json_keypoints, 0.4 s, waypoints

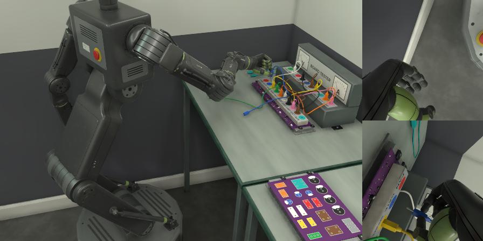R 703 -218 898, 50 -80 -33, 84 54 -1, 1, tips 18 34 106, 18 56 108, 6 45 63, -10 43 55, -22 42 50. L -161 304 439, -69 -32 -65, -40 -58 71, 36, tips 15 -21 124, 21 -72 126, 4 -73 125, -12 -73 122, -27 -75 109. Base. Camera -602 -1142 1668, 53 64 -55, 77 -64 -1
{"right": {"points": [642.7, -122.5, 937.5, 694.0, -224.0, 897.7, 712.1, -212.5, 897.4], "thumb": [18.3, 34.1, 106.3], "index": [18.5, 56.4, 108.1], "middle": [6.2, 44.7, 62.9], "ring": [-9.8, 43.4, 55.4], "little": [-22.0, 42.3, 50.2]}, "left": {"points": [-78.4, 342.3, 516.8, -172.1, 287.6, 458.4, -149.7, 320.3, 418.7], "thumb": [15.3, -21.3, 124.5], "index": [21.0, -72.3, 125.6], "middle": [4.1, -72.5, 125.2], "ring": [-12.4, -73.0, 121.7], "little": [-27.2, -75.4, 109.2]}, "base": [0.0, 0.0, 0.000]}

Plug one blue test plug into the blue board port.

{"right": {"points": [641.0, -118.4, 923.5, 694.0, -221.6, 891.3, 710.9, -210.9, 891.0], "thumb": [18.3, 43.2, 102.2], "index": [20.5, 47.4, 103.1], "middle": [6.2, 44.7, 63.0], "ring": [-10.1, 43.3, 55.6], "little": [-22.0, 41.3, 51.2]}, "left": {"points": [-78.5, 342.2, 516.9, -172.3, 287.3, 458.6, -149.7, 320.4, 418.6], "thumb": [15.4, -21.1, 124.5], "index": [21.0, -72.4, 125.7], "middle": [4.1, -73.2, 125.2], "ring": [-12.5, -72.9, 121.7], "little": [-27.2, -76.0, 109.5]}, "base": [0.1, 0.2, 0.000]}
